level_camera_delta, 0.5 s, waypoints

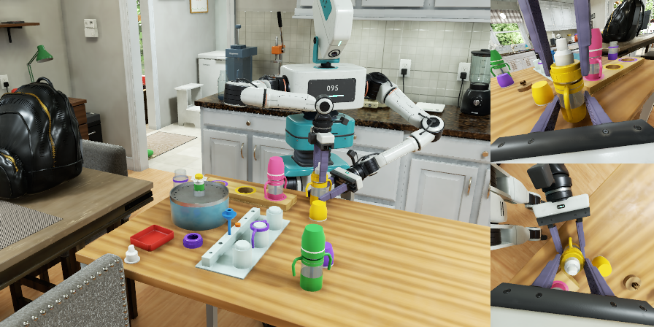R 267 601 1566, 0 100 0, 16 0 -99, 58. L 259 681 1561, -84 28 -47, -49 0 87, 56. Base. Camera 715, 0 33 94, 100 0 0

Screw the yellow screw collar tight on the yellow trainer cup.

R500500500500616500492 L501500500500500500492 B500500500
